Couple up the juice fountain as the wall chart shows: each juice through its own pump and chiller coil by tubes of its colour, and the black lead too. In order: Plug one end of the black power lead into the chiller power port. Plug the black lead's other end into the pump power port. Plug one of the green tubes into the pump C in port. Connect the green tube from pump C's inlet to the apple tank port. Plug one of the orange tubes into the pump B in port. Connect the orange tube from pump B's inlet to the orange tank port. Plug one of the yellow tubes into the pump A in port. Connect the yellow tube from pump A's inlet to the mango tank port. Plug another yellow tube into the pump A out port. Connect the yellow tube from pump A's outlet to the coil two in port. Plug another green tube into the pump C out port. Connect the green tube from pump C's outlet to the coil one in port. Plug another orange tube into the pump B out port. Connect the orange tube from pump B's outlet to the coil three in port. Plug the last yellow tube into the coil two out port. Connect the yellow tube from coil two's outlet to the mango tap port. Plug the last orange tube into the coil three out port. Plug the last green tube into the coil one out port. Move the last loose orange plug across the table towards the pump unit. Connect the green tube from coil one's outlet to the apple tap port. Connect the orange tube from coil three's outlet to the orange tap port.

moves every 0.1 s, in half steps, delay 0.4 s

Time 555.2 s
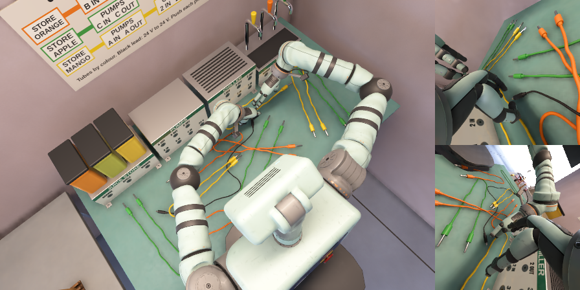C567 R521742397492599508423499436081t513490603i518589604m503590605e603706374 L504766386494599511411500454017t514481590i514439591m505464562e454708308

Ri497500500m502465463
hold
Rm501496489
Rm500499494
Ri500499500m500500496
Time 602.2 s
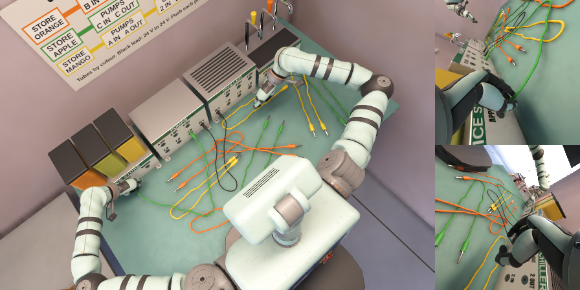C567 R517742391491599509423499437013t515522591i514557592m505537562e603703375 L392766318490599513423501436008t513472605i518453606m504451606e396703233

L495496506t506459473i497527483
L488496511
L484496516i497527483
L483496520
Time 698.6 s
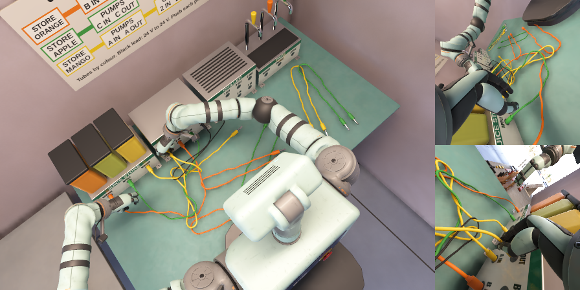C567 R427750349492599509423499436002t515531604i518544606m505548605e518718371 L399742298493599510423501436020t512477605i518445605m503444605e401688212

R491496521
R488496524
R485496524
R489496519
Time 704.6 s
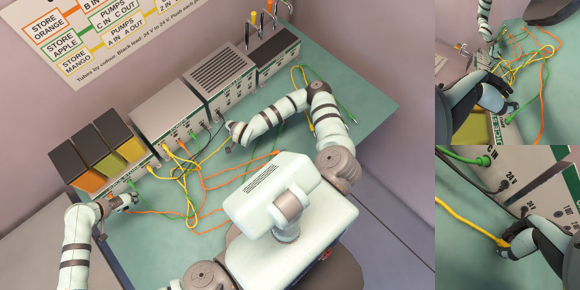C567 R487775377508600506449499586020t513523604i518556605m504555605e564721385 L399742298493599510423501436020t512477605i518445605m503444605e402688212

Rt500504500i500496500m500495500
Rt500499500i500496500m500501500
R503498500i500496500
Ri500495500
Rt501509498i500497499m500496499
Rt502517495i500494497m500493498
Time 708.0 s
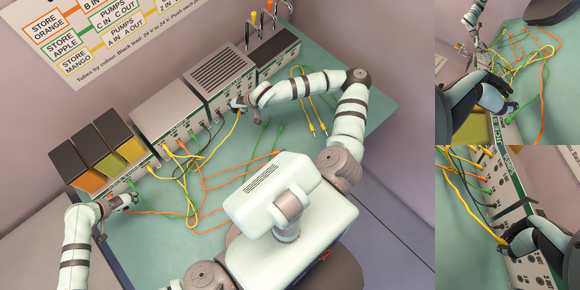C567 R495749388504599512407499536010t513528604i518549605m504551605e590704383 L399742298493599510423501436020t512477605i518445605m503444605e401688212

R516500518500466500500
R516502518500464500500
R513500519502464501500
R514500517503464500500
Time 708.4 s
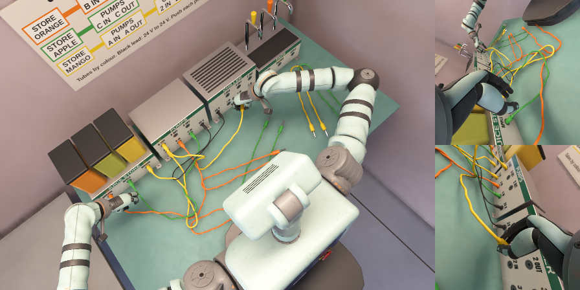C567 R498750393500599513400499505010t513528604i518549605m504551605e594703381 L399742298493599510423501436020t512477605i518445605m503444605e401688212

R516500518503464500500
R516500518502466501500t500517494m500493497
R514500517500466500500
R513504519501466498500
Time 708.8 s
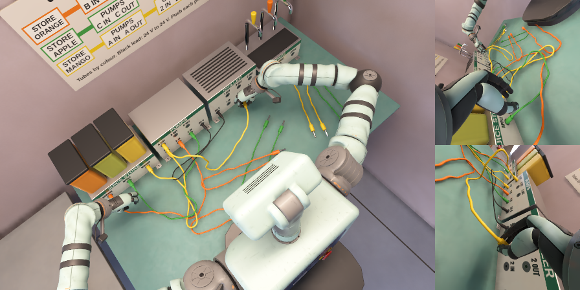C567 R501750397496599513402499478010t513528604i518549605m504551605e595704381 L399742298493599510423501436020t512477605i518445605m503444605e401688212

R512520517503468500500
R510538516502474501500
R504548511500484500500
R501552506
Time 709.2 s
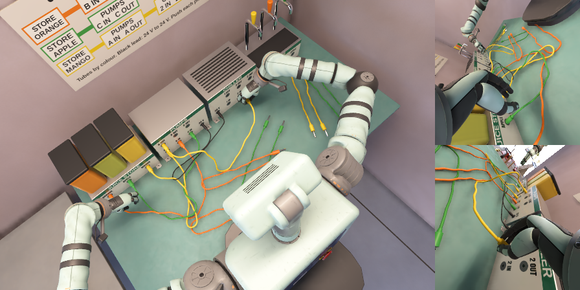C567 R504751401492599512412499453010t513528604i518549605m503551605e594707381 L399742298493599510423501436020t512477605i518445605m503444605e401688212

R499542502
R500528500
R500512500
hold
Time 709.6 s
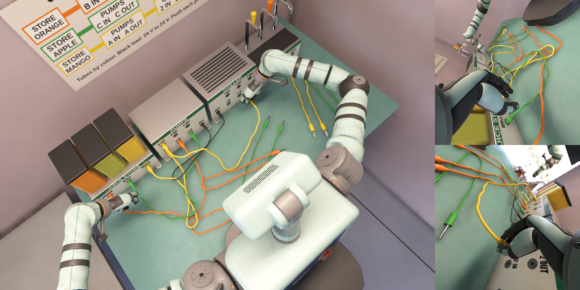C567 R506759405489599511423498436010t513527604i518549605m503550605e590713382 L399742298493599510423501436020t512477605i518445605m503444605e402688212

R501498498
hold
hold
R497496503500506500500
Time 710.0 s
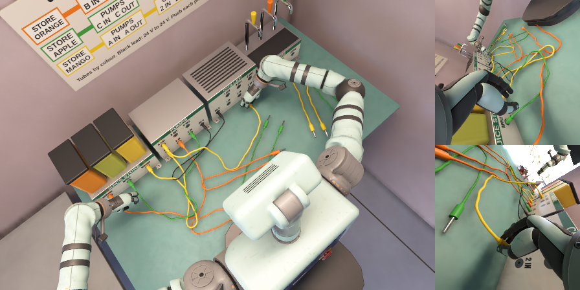C567 R505766406490599511423499436010t513527604i518549605m503550605e588717382 L399742298493599510423501436020t512477605i518445605m503444605e402688212

R494496508498512499500
R490496512497510497500
R486496514498506499500
R487496513
R490496512
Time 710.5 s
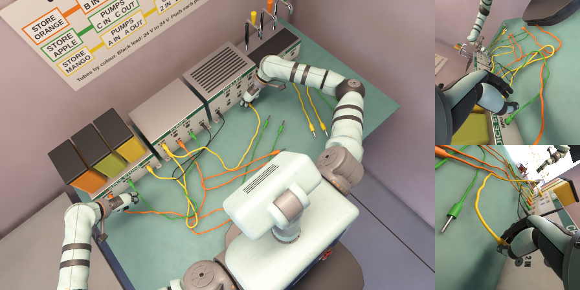C567 R505766406490599511421499439010t513527604i518549605m503550605e588717382 L399742298493599510423501436020t512477605i518445605m503444605e402688212

R494496508
R499496502
hold
hold
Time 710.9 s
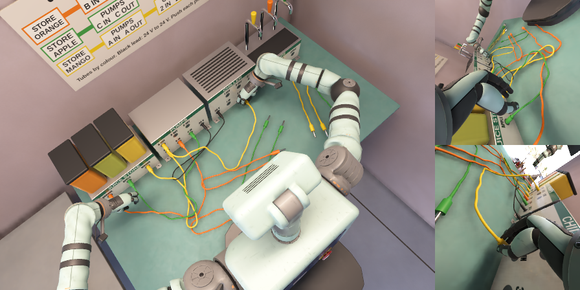C567 R502766410492599510418499442010t513527604i518549605m503550605e585718383 L399742298493599510423501436020t512477605i518445605m503444605e401688212

R497498503
R495498506
R495496509
R495496509t498518494
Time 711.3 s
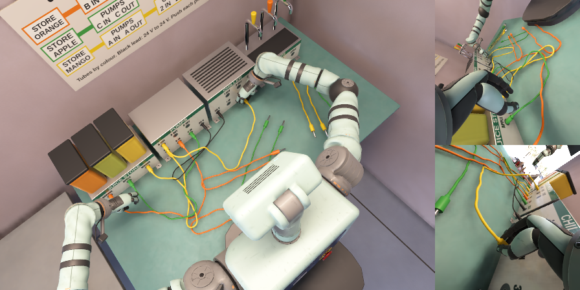C567 R501766410492599510418499442010t513527604i518549605m503550605e583718383 L399742298493599510423501436020t512477605i518445605m503444605e401688212

hold
hold
R500498500t498514495i499491496m501495498
Rt499505499i500497499m500498500
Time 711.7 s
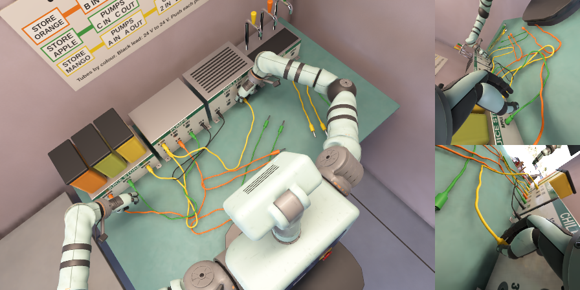C567 R500766412492599510418499442010t514527604i518549605m503550605e582718383 L399742298493599510423501436020t512477605i518445605m503444605e401688212

Rt500499500i500501500m500501500
Rt500499500i500501500
R501498498t500498500i500502500m500502500
Rt500498500i500502500m500503500
R506498492500496500500t500497500i500503500m500504500
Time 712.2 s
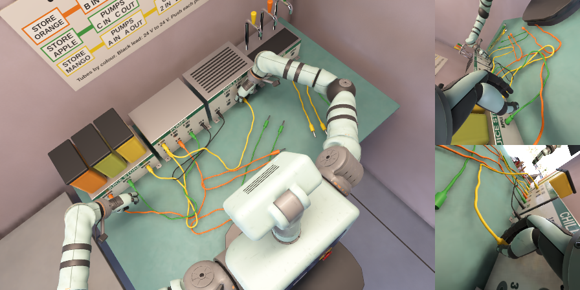C567 R500766412492599510418499442011t514527605i518549605m504551605e581718384 L399742298493599510423501436020t512477605i518445605m503444605e401688212

R512496486500492500500i500503500
R514496486500492500500t499499500i500503500
R513496487500492500500
hold
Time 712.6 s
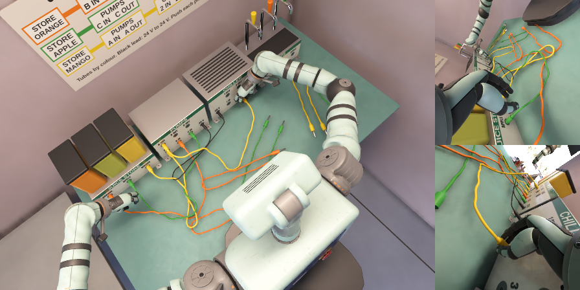C567 R500766412492599510418499442015t514524605i518552605m504553605e581718384 L399742298493599510423501436020t512477605i518445605m503444605e401688212

R503498497i499501500
hold
hold
R501498498498498499500t500504499i500498500m500498500
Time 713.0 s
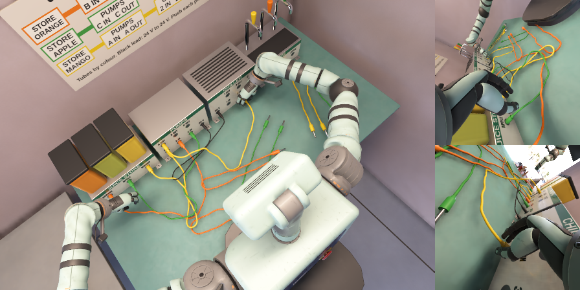C567 R502766409491599510422499437021t513522605i518555605m504556605e584718383 L399742298493599510423501436020t512477605i518445605m503444605e402688212

Rt500506499i500496500m500496500
Rt500506500m500496500
Ri500496500m500495500
Rt500503500i500496500m500495500
Rt500504500i500496500m499500500
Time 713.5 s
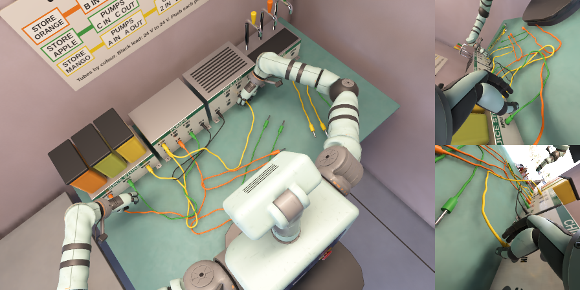C567 R503766409491599509423499437020t513523605i517555605m504556605e583718383 L399742298493599510423501436020t512477605i518445605m503444605e402688212

Rt500503500i500496500m500501500
Rt499500500i500496501
R499496502i500496500
R496496505t501510497i500495498m500496499
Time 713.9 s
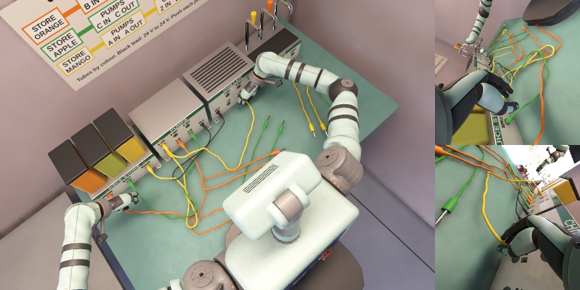C567 R503766409492599509423499436010t513528605i517551605m504551606e583718383 L399742298493599510423501436020t512477605i518445605m503444605e402688212

R494498508t502524490i499486493m500491496
R493498512t504533483i499480489m500488495
R490496515t504536478i498477486m501487493
R486498517t504538475i499474485m501485493
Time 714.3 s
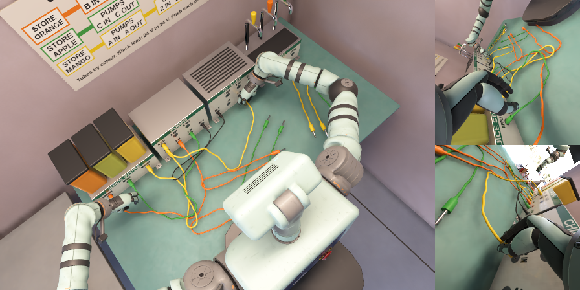C567 R502766409492599509423499436008t513529605i518547606m504552606e583718383 L399742298493599510423501436020t512477605i518445605m503444605e402688212

R486498517t504539473i498473483m501485492
R488496514i498473484
hold
hold
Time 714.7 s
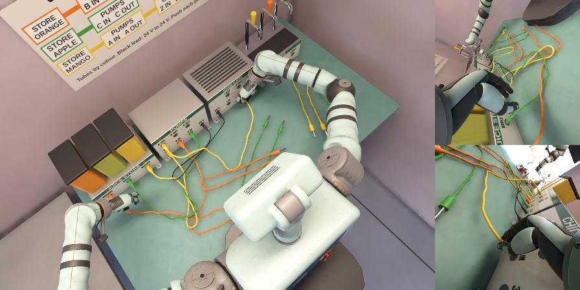C567 R501766411492599509423499436004t516533604i517547605m503551605e580719384 L400741298493599510423501436020t512477605i518445605m503444605e401688212

R494498508
hold
R495498506t503538475m499484492
R497498503t501529484i498480490m499489495
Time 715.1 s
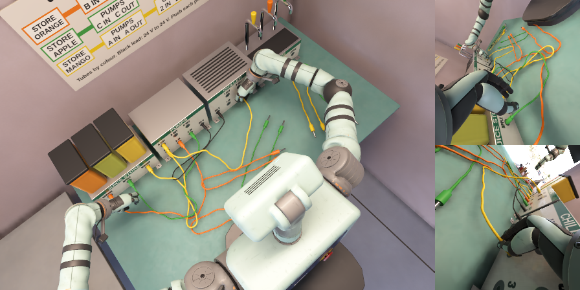C567 R500766412491599509423499436003t516533604i518547605m505551605e578719384 L400741298493599510423501436020t512477605i518445605m503444605e401688212

R499498502t498508496i499495497m500498498
R499498502t497492501i500507500m501504500
Rt496490501i500508500m500504500
Rt496489500i500508500m500504500
R500494500t496492500i500504500m500502500
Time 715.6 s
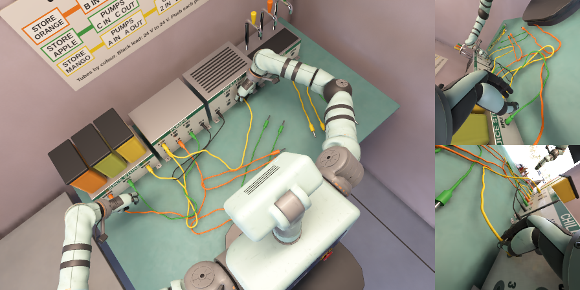C567 R500766412491599509423499436004t516533604i518547605m503551605e579719384 L400742298493599510423501436020t512477605i518445605m503444605e401688212

R503484497t499498500i500501500
R506472492497502497500t500501500i500499500e505480504
R514468483498510499500e524474499
R519472474498518499500e542474493
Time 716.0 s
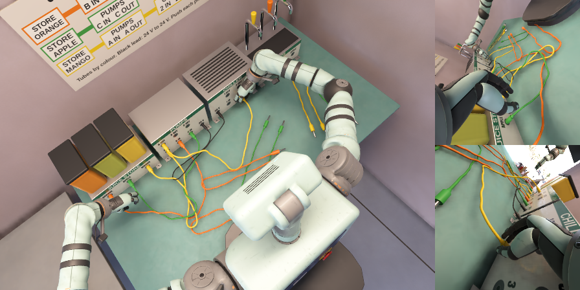C567 R500766413491599510423499437018t513524604i518555605m504555605e579719384 L399742298493599510423501436020t512477605i518445605m503444605e401688212

R524486471497528500500
R524500471497534500500
R524506471498534499500
R523506470500536500500
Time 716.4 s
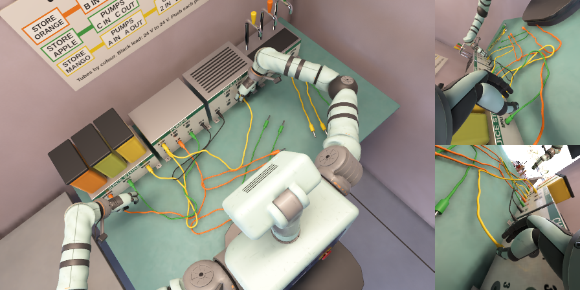C567 R501762411492599510420499440021t512523604i518555605m504556605e582715384 L399742298493599510423501436020t512477605i518445605m503444605e401688212

R523506470499536502500
R524506471499534502500
R523506472497534500500
R521506471497536500500
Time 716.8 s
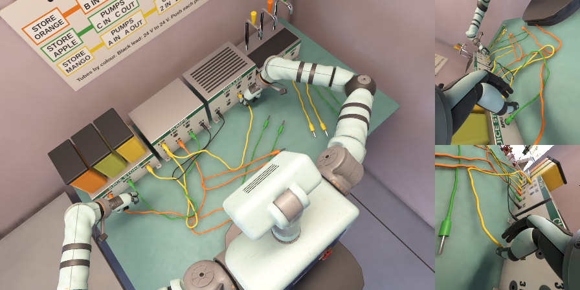C567 R507761404496599511407500464020t512523604i518555605m504556605e594710381 L399742298493599510423501436020t512477605i518445605m503444605e402688212

R523506470500536500500
R524506471500536500500
R523504472499536502500
R521506471497536500500
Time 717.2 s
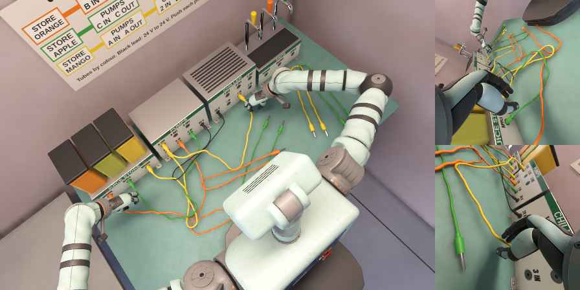C567 R512763398498599510400499491020t512523604i518555605m504556605e603704377 L399742298493599510423501436020t512477605i518445605m503444605e401688212

R524506471498536499500
R523506472500534500500
R518504478500526500500
R512500486500518500500
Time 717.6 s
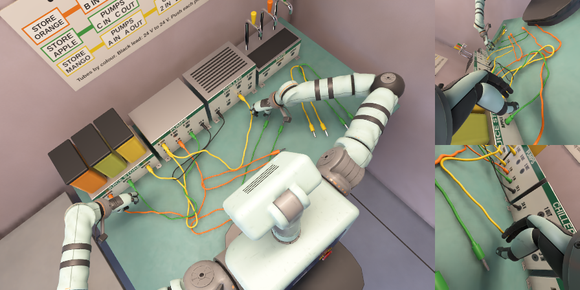C567 R516765392500599511401498516020t512523604i518555605m504556605e608699373 L399742298493599510423501436020t512477605i518445605m503444605e401688212

hold
hold
R501498498
hold
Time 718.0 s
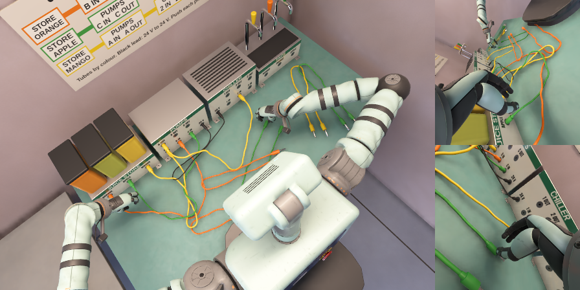C567 R521767386503599510408499539020t512523604i518555605m504556605e611698371 L399742298493599510423501436020t512477605i518445605m503444605e401688212

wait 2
R500506497500502500500
R500516497
R500528497
R500534497
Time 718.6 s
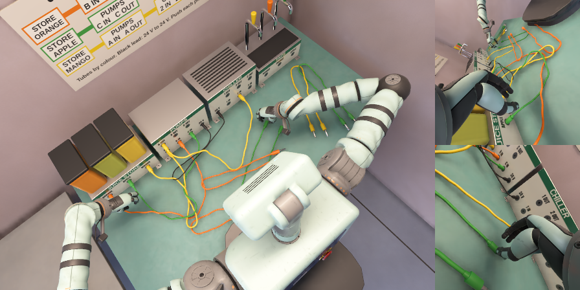C567 R522767386503600509409499542020t512523604i518555605m504556605e611698371 L399742298493599510423501436020t512477605i518445605m503444605e401688212

R501528498
R500516500500500500500
hold
R501500498
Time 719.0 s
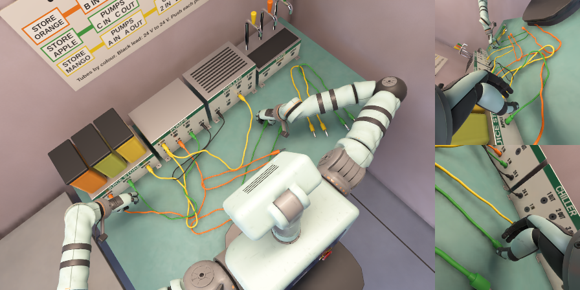C567 R521772385503600509410499543020t512523604i518555605m504556605e611702371 L399742298493599510423501436020t512477605i518445605m503444605e401688212

hold
hold
Rt500504500i500496500m500496500
hold
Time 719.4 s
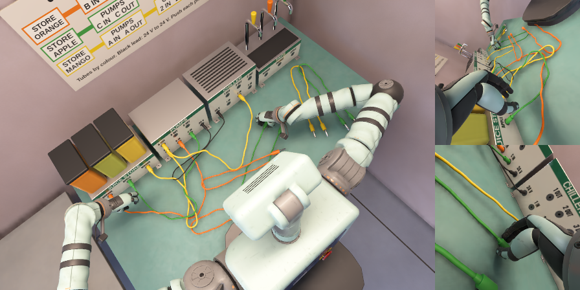C567 R521775386503600509410499543020t512523604i518555605m504556605e610706372 L399742298493599510423501436020t512477605i518445605m503444605e401688212

Rt500504500i500495500m500495500
R503498500t500504500i500495500m500495500
Rt500499500i500495500m500498500
Rt501503499i500498499
Rt501511496i499494497m500498498
Rt502518494i499491496m500496498
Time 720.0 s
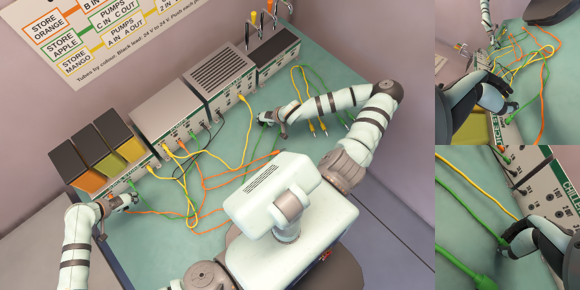C567 R521775385503600509410499543014t512526604i518553605m504553605e610706372 L399742298493599510423501436020t512477605i518445605m503444605e401688212

R501498498t502519494i499489496m500495498
Rm500494498
Rt502517494
hold
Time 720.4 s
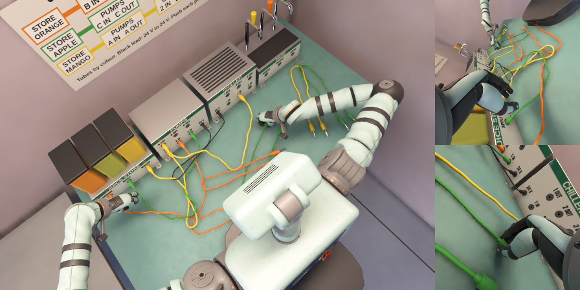C567 R521775386503600509410499543012t513526604i518550605m504551605e610706371 L399742298493599510423501436020t512477605i518445605m503444605e401688212

R501492498
R501478498
R500456500
R500432500
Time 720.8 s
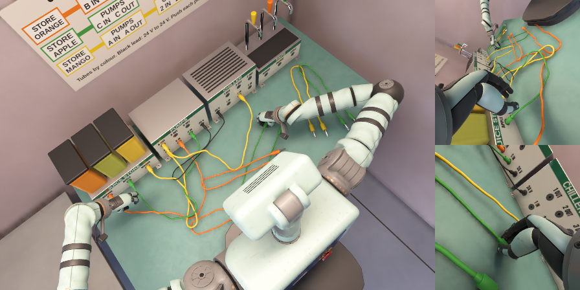C567 R521775385503600509410499543010t513528604i517550605m503551605e610706371 L399742298493599510423501436020t512477605i518445605m503444605e401688212

R498416496500498500500
R492408491500494500500
R477420484500484500500
R457442470500474500500
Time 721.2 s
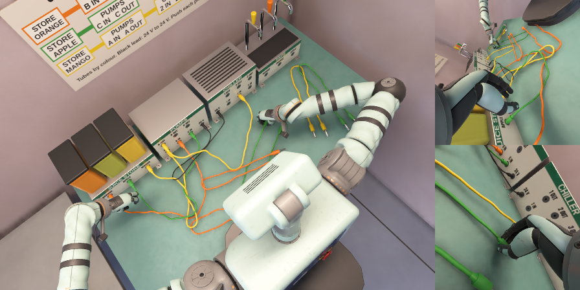C567 R521771386503600509410499543010t513528604i517550605m503551605e611702371 L399742298493599510423501436020t512477605i518445605m503444605e401688212

R447460464500466500500
R444468464500464500500t501516494
R443470463499464502500
R444472461499464502500
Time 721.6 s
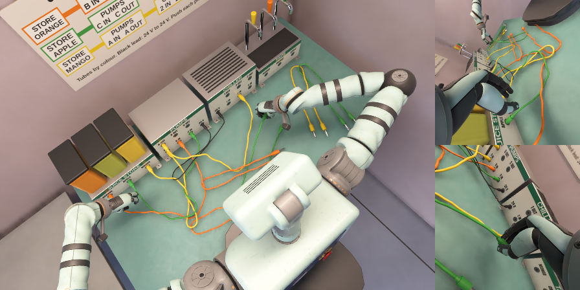C567 R519753384503599510407499538010t513528604i517550605m503550605e610690370 L399742298493599510423501436020t512477605i518445605m503444605e401688212

R443476463500464500500
R437480466500464500500
R431486471499464502500
R427492475499466502500
